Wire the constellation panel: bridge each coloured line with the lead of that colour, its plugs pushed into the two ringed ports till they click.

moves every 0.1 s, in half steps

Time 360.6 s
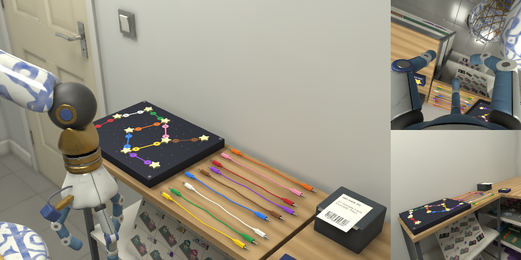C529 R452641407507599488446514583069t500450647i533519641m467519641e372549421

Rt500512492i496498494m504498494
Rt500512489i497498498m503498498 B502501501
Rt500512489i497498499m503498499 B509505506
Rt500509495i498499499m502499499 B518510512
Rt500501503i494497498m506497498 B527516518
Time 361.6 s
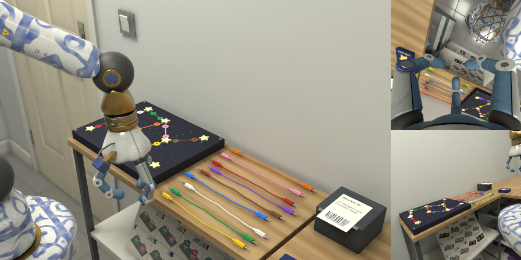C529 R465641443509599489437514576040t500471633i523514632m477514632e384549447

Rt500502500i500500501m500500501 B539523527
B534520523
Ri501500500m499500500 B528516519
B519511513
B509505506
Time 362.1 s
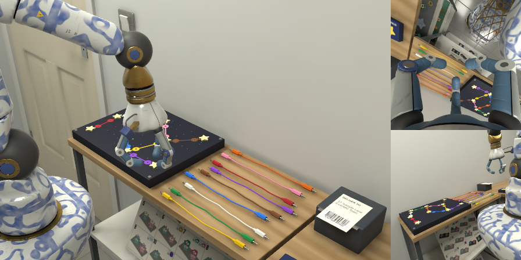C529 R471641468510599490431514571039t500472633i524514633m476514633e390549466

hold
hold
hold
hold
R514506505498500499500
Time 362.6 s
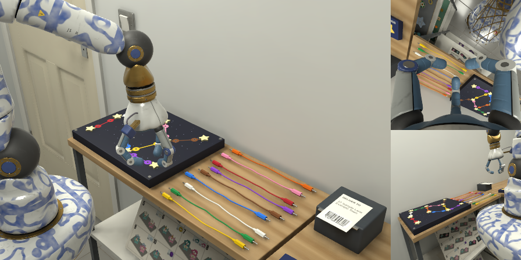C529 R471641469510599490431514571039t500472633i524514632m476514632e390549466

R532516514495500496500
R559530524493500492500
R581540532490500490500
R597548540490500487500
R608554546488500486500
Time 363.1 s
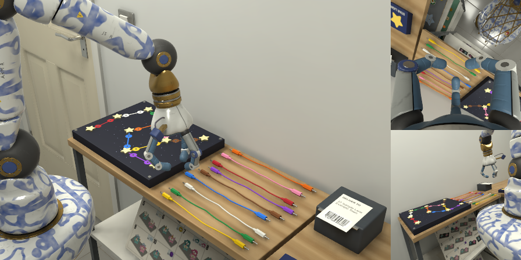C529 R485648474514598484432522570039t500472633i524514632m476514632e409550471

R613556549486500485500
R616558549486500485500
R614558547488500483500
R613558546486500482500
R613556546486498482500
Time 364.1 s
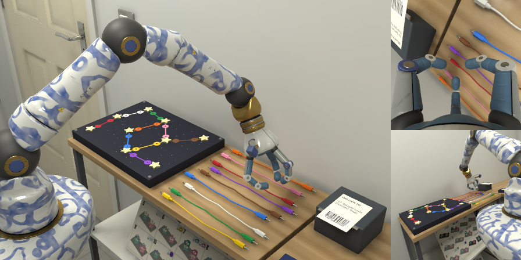C529 R546680498537584460441554560039t500472633i524514632m476514632e458584498

R536536515496500492500
R517522508
R506510502
R503502500
hold
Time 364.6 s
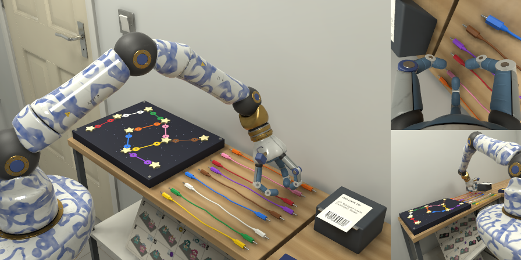C529 R552685500540582459443557559039t500472633i524514632m476514632e462591501

hold
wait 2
R501506496t500505500i496498500m504498500
R502512491
R502516491i496498500m504498500
R502520494t500503500i496498500m504498500
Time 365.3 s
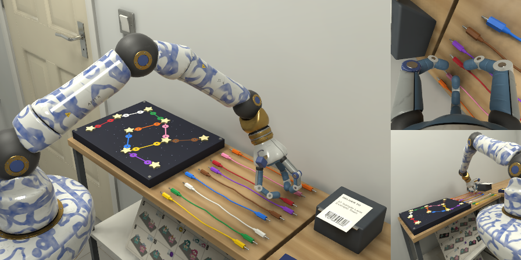C529 R552687498540582459443557559031t500477633i521512632m479512632e463592501

R501522496t500503500i496498500m504498500
R502520497t500503500i496498500m504498500
R501514498t500504500i496498500m504498500
R501508498t500504500i496497500m504498500
R500506500t500504500i496497500m504497500
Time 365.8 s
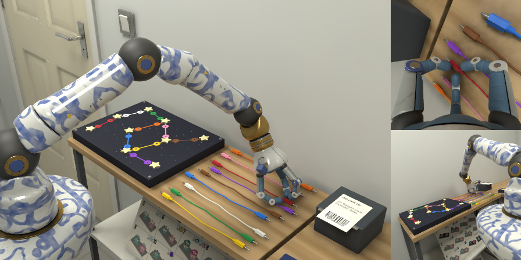C529 R552692497540582459443557559021t500481633i516509632m484509633e464595501

Rt500504500i496498500m504497500
Rt500504499i496498500m504498500
Rt500505499i495498500m505498500
Rt500505500m505498500
Rt500504500i500501500m500501500
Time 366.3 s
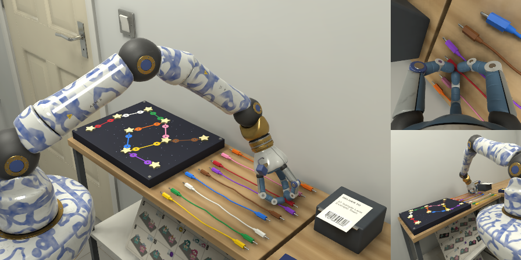C529 R552692498539582459443557559007t500488632i511505633m490505633e464595501

R501496498t500500499i498500499m502499499
R501488498t500503498i493497496m506497496
R500478500t500505496i489495493m511494493
R499470502t500507495i488493491m512493491
R500468500t500506496
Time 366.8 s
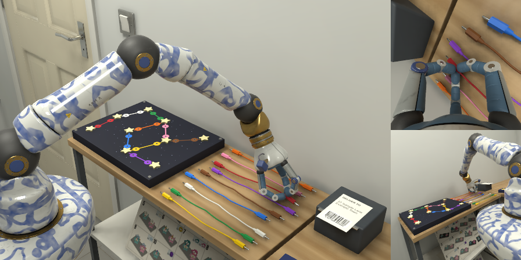C529 R552689497540582459443557559005t500491631i510505633m490505633e463593501

R500468500i488494491
R500472500t500504499
R500478500
hold
hold
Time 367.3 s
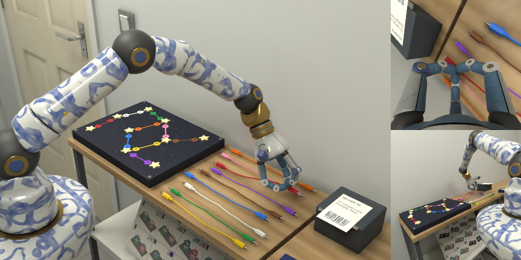C529 R552682498540582459443557559001t500493629i509504632m492504633e461589499

Rm511495491
R500498500
hold
hold
R492488507504506495500
R482474517510514490500
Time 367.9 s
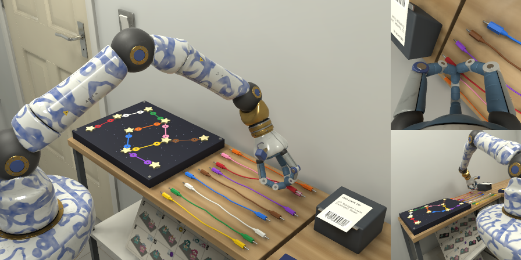C529 R551680499540582459446557562001t500493629i509504632m492504633e461588500

R467452531518522483500
R455434541524530478500
R443422553530538473500
R436422559534544471500
R429434565536544472500
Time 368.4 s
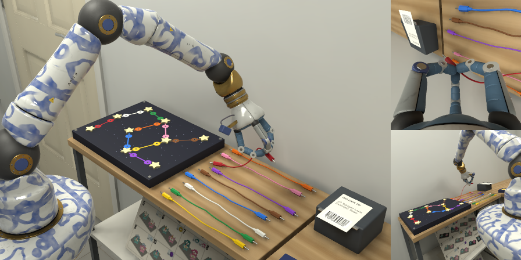C529 R538662512548581467484546587001t500493629i509504632m492504633e445573503

R426452570536544475500
R421472576538542476500
R415486581539542477500
R414494583539542477500
R414496583541542478500
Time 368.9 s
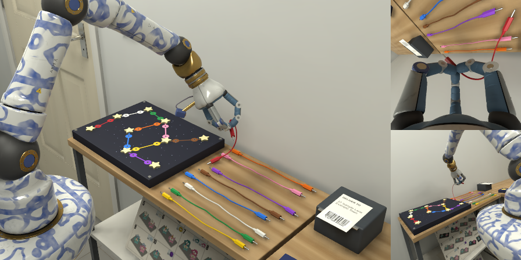C529 R516657534556579476526510596001t500493629i509504632m492504633e426565508

R414496583543540479500
R412496582542540481500
R415496581543540482500
R415498581545540483500
R414500578544538485500
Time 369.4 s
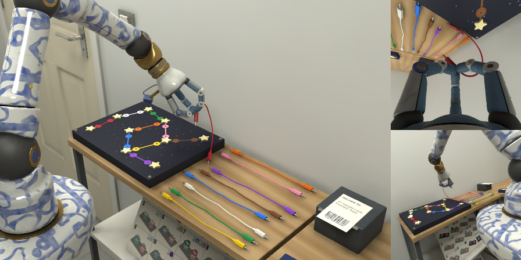C529 R493656556563576486557467576001t500493629i509504632m492504633e409563514

R412502574540534487500
R412506569536528489500
R412510562532524491500
R411514556528522493500
R411518553524520495500
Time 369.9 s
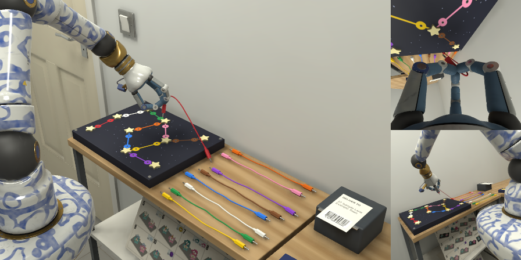C529 R469658574567574493568443547001t500493629i508504632m492504633e395566519

R412518552522518494500
R412518552522516494500
R410518550524516495500
R410518550522516497500
R412518552522516497500
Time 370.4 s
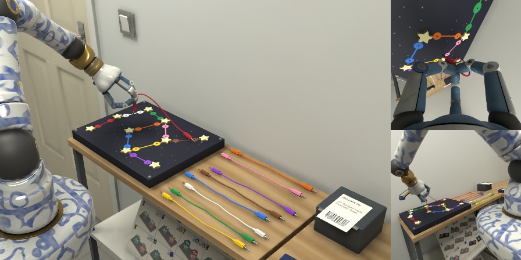C529 R445663588570571497570432523001t500493629i509504632m492504633e381573525

R412520552522516497500
R415520547521514496500
R422520544517512498500
R438524536513508500500
R457526525
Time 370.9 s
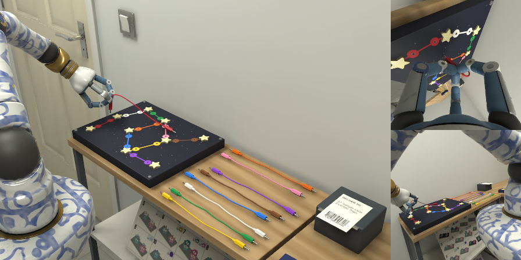C529 R427668600572570500570428504001t500493629i509504632m492504633e370583531

R476524512503500500500
R491518506
R498510503
hold
hold
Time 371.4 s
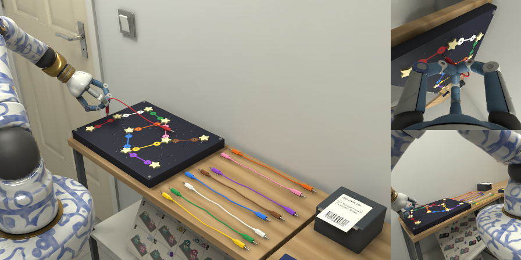C529 R423672602572569501569428503001t500493629i508504632m492504633e368586532

hold
hold
hold
R507504498
R512506497
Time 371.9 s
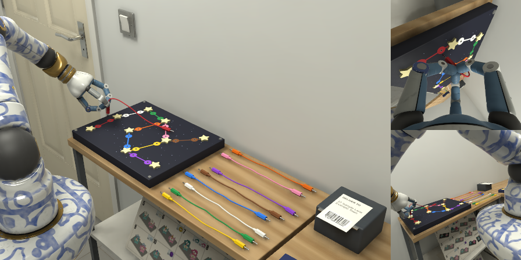C529 R424673601572570501569428504001t500493629i508504632m492504633e369586532

R514506498
R508506499
R503508500
R500510500
R500512500
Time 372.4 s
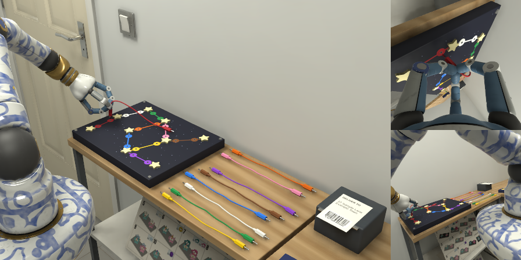C529 R426675601572570501569428504001t500493629i509504632m492504633e369587533

R500510500
R501508498
R501508498
hold
R500502500
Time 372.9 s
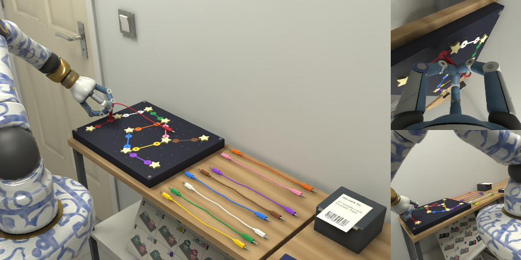C529 R426677601572569501569428504001t500494629i508504632m492504633e369588534

hold
hold
hold
hold
hold
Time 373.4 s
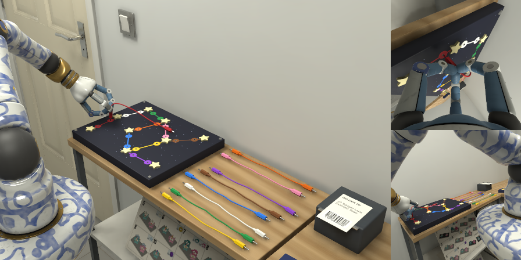C529 R426677601572570501569428504001t500494629i508504632m492504633e369588534

hold
hold
hold
hold
hold
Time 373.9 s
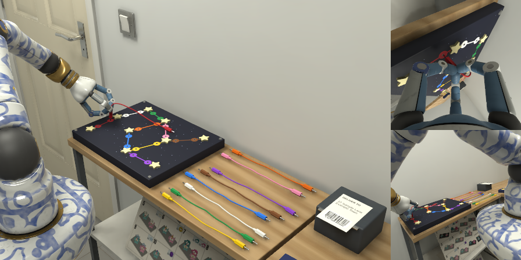C529 R426677601572570501569428504001t500494629i508504632m492504633e369588534

hold
hold
R500502500502500501500
R497504500502500511500
R497506500501500523500
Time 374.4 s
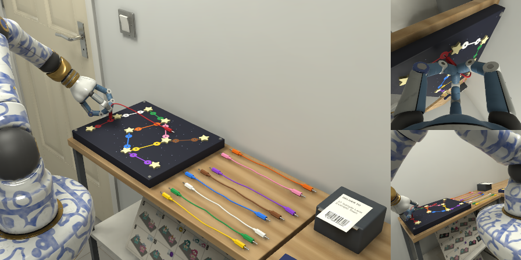C529 R425677601568573501573432503001t500494629i508505632m492504633e370587534

R497508500499500529500
R494510501499500529500
R496510502499500529500
R496510502499500529500
R499514502498500519500
